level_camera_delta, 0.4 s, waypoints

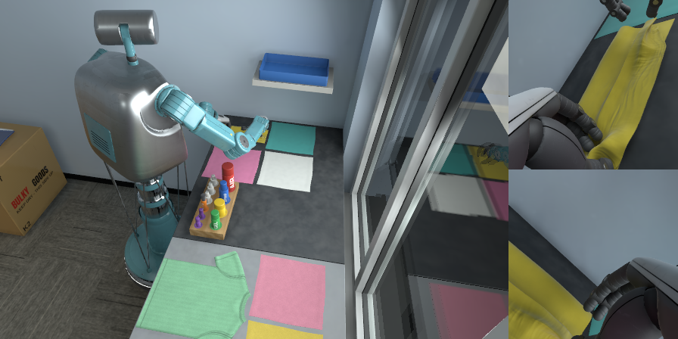R 65 1143 1539, 6 96 28, 18 -28 94, 30, tips 15 24 124, 21 69 125, 4 69 125. L -142 1178 1558, 0 100 1, -65 1 -76, 21, tips 15 -33 124, 21 -71 125, 4 -67 125. Base. Camera 1193, 1 68 73, 100 -2 0

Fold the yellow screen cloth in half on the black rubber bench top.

R504499502500500500501t500500500i500501500 L500501500499499501503t500502501i500499500m500500500 B500500500
